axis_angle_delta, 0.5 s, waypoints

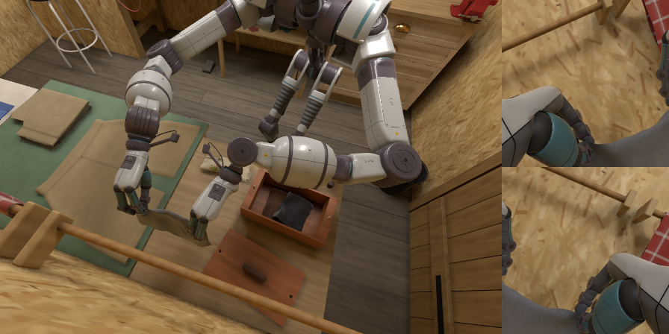R 970 -26 1017, 41 33 -85, 82 27 50, 0, tips 22 50 152, 33 67 154, 6 62 152. L 918 147 1012, 52 -2 -85, -82 -28 -50, 0, tips 22 -51 153, 30 -69 155, 6 -69 153. Camera 974 356 1690, -40 -27 -88, -59 81 2

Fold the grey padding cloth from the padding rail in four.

right position: 1.6 0.2 -4.4; rotation: 0.14 0.94 -0.31 0.2; gripper: 0.1; thumb: 0.3 2.6 -1.1; index: -0.4 -1.8 -0.8; middle: 0.1 -0.5 -0.3
left position: 1.4 0.1 -4.4; rotation: -0.06 1.00 -0.06 0.6; gripper: 0.0; thumb: 0.1 -1.2 -0.4; index: -0.1 0.9 -0.4; middle: 0.0 0.3 0.0
